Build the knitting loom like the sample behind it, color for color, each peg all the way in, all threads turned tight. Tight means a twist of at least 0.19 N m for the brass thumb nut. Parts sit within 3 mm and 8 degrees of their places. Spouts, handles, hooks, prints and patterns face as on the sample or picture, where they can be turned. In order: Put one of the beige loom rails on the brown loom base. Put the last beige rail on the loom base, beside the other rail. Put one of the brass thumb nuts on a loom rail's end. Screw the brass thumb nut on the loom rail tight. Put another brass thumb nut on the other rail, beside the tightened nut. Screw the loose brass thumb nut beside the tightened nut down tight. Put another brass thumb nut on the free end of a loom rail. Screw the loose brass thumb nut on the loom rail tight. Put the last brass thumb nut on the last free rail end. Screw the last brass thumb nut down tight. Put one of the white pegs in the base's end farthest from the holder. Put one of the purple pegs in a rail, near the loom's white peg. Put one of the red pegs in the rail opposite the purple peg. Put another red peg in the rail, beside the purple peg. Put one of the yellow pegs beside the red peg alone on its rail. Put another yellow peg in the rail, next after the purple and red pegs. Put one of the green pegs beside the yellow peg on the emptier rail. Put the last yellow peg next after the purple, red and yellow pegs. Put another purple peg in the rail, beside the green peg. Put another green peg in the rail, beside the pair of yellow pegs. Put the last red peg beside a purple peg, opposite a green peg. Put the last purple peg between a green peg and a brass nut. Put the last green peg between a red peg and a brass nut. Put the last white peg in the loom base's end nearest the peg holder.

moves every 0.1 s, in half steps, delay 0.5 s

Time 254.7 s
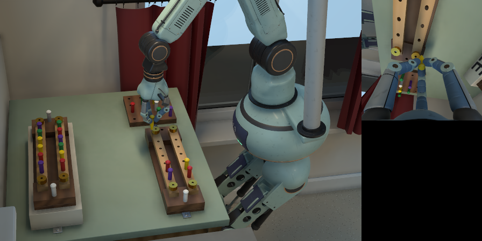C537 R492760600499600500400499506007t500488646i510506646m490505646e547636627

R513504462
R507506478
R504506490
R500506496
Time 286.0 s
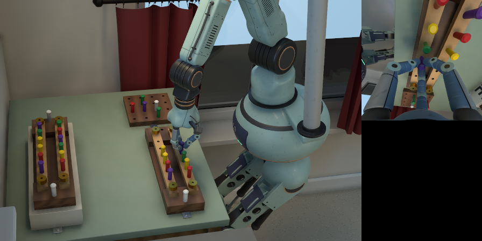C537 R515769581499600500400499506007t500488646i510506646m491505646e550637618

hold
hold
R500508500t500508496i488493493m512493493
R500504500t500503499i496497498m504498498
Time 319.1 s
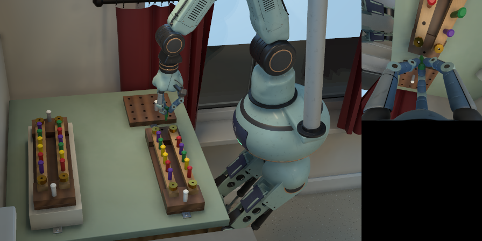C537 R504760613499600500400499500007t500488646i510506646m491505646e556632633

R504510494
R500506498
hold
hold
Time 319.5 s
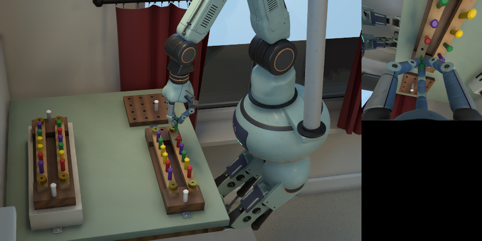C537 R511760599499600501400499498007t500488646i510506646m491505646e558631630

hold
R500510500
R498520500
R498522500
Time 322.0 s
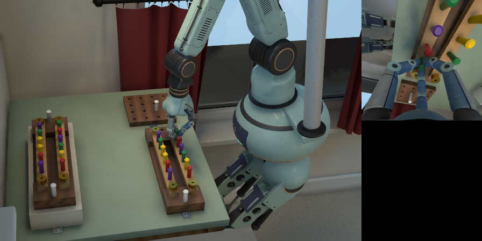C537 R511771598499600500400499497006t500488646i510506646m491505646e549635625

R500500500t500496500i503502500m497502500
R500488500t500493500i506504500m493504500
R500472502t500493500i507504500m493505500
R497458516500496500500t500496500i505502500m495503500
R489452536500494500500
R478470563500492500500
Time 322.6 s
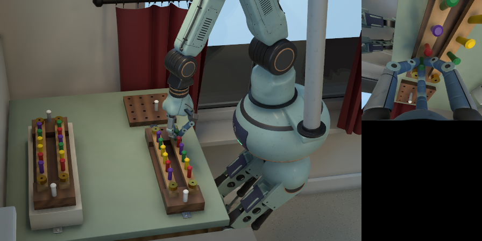C537 R511771598500600500400500497010t500487646i511507646m489506647e549635625

R471494585500488500500
R467508595500486500500
R467514597502486500500
R467516597502486500500
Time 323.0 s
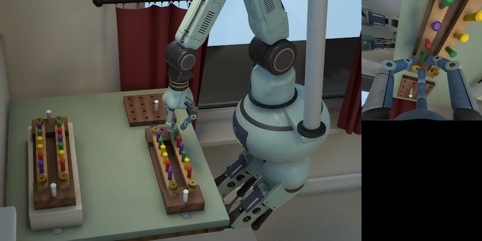C537 R510764601499600500400499496025t500479646i518510646m482510646e554633628

R467516597502486500500
R467516595502486500500
R471516587502486502500
R476516569502488502500
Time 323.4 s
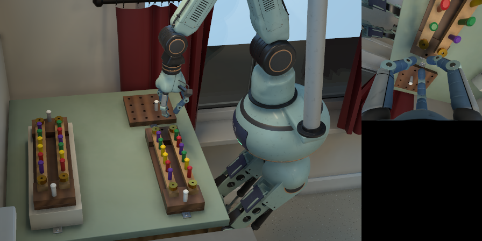C537 R504762619500600499401499487025t500479646i518510646m482510646e556632634

R484518551502492500500
R489516530502496500500
R493512516
R498510506
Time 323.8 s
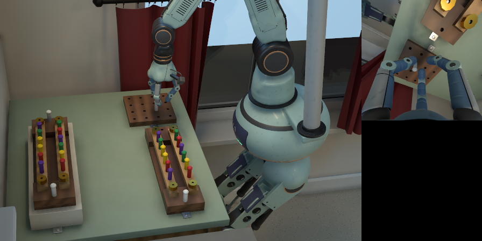C537 R498765637500600499402500478025t500479646i518510646m482510646e550634638

R500508502
hold
hold
hold
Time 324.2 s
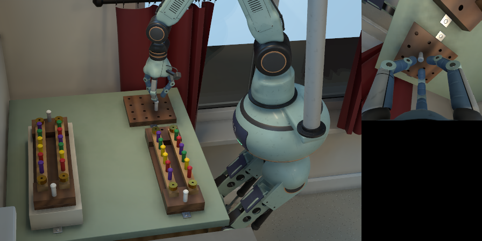C537 R494769648500600499404500472025t500479646i518510646m482510646e545636641

R500510500
R502520500
R502524500
R500524500t500504500i496498500m504498500
R500522500
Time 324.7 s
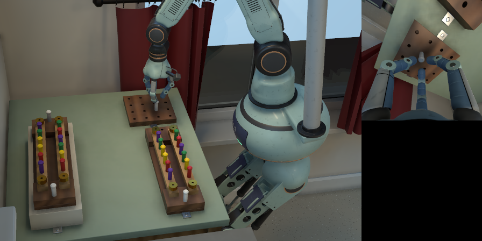C537 R494770649500600500404500472025t500479646i518510646m482510646e543637642

R500518500t500504500m504498500
R500510500t500504500i496498500m504498500
R500504500t500504500i496498500m504498500
Rt500504500i496498500m504498500
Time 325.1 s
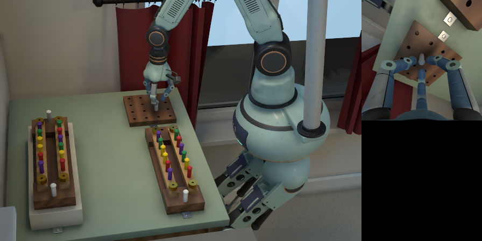C537 R494774649500600500404500472025t500479646i518510646m482510646e540638642

Rt500504500i496498500m505498500
Rt500500499i499500500m501499500
Rt500504498i493496496m507496496
Rt500509495i487493492m513492491
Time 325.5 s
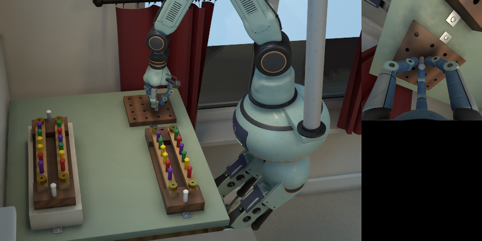C537 R494777649500600500404500472016t500484646i514508646m486508647e537640642

Rt500512494i484491490m516491489
R500498500
R500486500m514492491
R500470496500498500500
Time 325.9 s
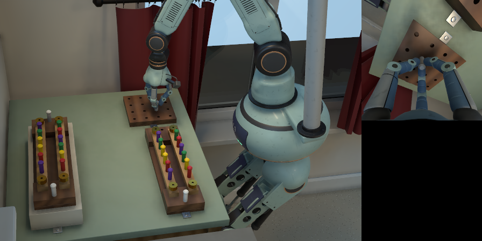C537 R494777649500600500404500472010t500487647i511507647m489507648e537640642

R503452482500492500500
R507444462500486500500
R512456434500476500500
R515476411500466500500
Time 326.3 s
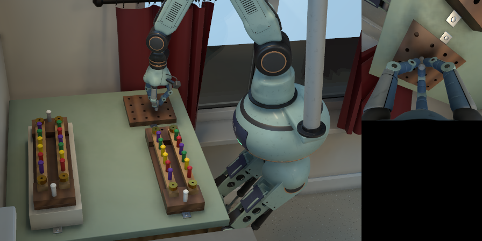C537 R494777649500600500404500472007t500488646i510505646m491505646e537640642

R517490405498464498500
R515494409498466498500
R514498426498472500500
R510500442498478500500
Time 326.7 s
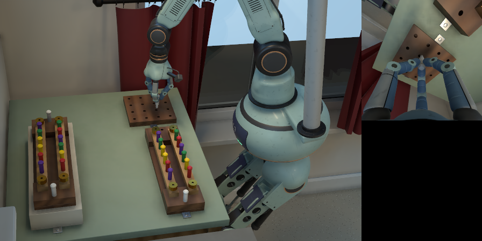C537 R495770646499600500405499468007t500488646i510505646m491505646e546635640

R507504462500486500500
R503506478500492500500
R502506490498496500500
R500506496
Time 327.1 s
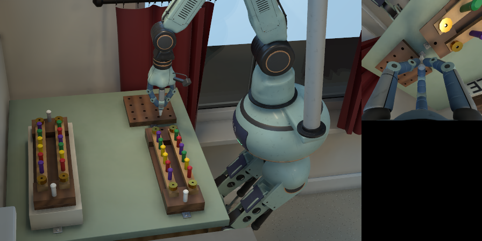C537 R498765626500600500417500444007t500488646i510505646m491505646e551634635

hold
hold
hold
R500508502
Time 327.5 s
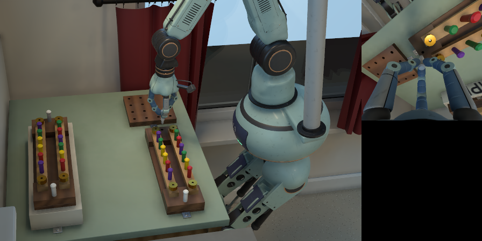C537 R500765617499600501425500434007t500488646i510505646m491505646e550634632

R500518502
R500520502
R500518502i486491490
R500514500
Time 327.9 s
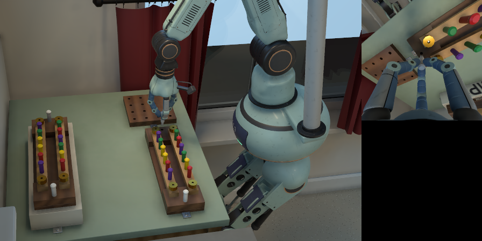C537 R500766616499600500425499434007t500488646i510505646m491505646e550634632

R500512500
hold
hold
hold
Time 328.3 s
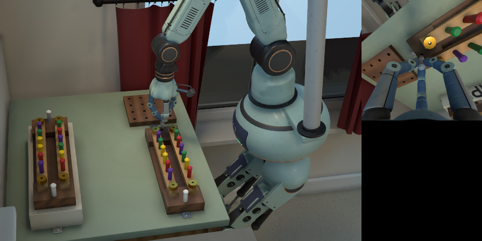C537 R500769616499600500425499434007t500488646i510505646m491505646e547635631

R500502500
R500504500
R500508500
R500512500
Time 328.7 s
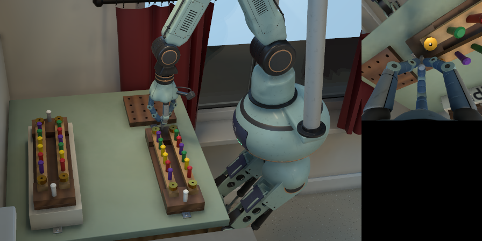C537 R500771616499600500425499434007t500488646i510505645m491505646e545636631

R500514500
R500512500
R500514500t500511494i487491492m513493492
R500516500
R500516500
R502516500
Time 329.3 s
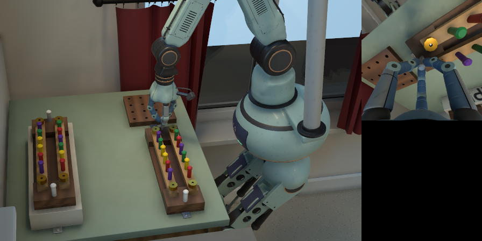C537 R500772616499600500425499434007t500488646i510505645m491505646e545637630

R502516500
hold
R500512500i485492492m514492491
hold
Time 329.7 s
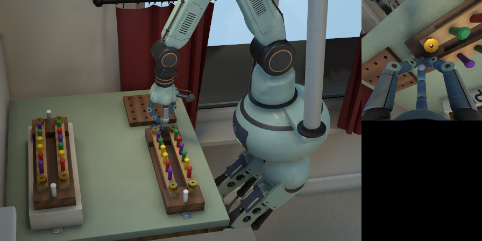C537 R500774616499600500425499434007t500488645i510505645m491505645e543638630

hold
R500508500t500508496i489494494m511494494
R500504500t500503499i496498498m504498498
R500502500t500499500i501500500m499500500
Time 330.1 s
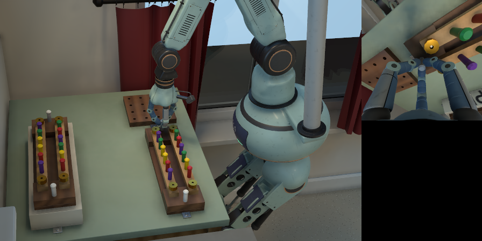C537 R500775616499600500425499434007t500489645i510505645m491505645e542638630

R500500500t500497500i503501500m498501500
R500490500t500495500i504502500m496502500
R500472500
R500448500t500498500
R496428502t500495500i505503500m495503500
R480422507t500485501i514508501m486508501
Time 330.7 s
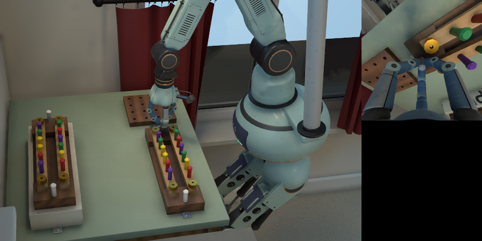C537 R500775616499600500425499434009t500488645i511506645m490506645e543638630

R460424513t500485501i513508501m486508501
R439444522t500489501i510506501
R425468528
R431484524m498501500
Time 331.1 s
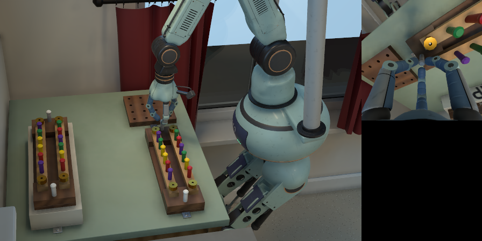C537 R500769616499600500425499434017t500483645i515508645m486508645e548635631

R449490518t500499500
R466492513
R480496509
R488498504
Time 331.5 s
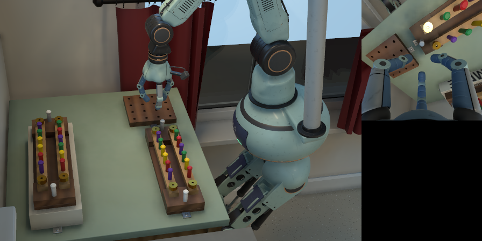C537 R492753619499600499425499434047t500468646i527516646m473516646e554632634

hold
R498500500
hold
hold
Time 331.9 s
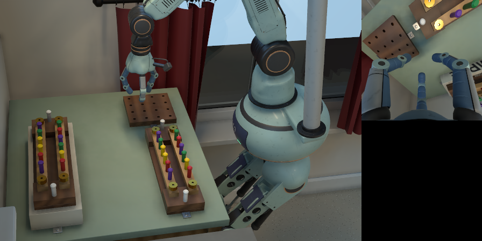C537 R480750624500600499425499434051t500466646i529516647m471517646e548635635

hold
hold
hold
hold
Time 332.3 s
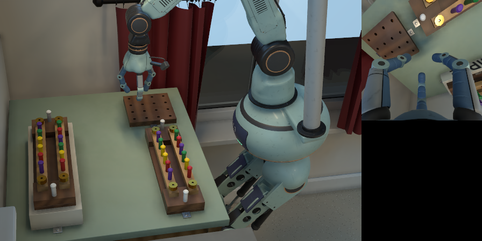C537 R479750624499600500425499434051t500466646i529516647m471517646e547635635

hold
hold
hold
hold
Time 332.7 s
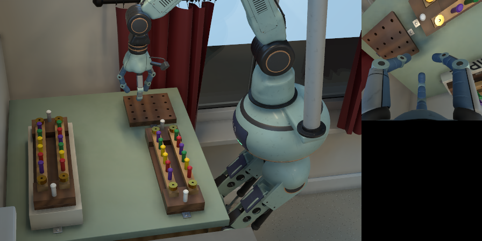C537 R478750624499600500425499434051t500466646i529516647m471517646e547635635

hold
hold
hold
hold
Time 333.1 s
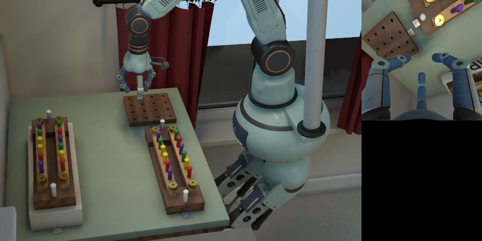C537 R479750624499600500425499434051t500466646i529516647m471517646e547635635

done
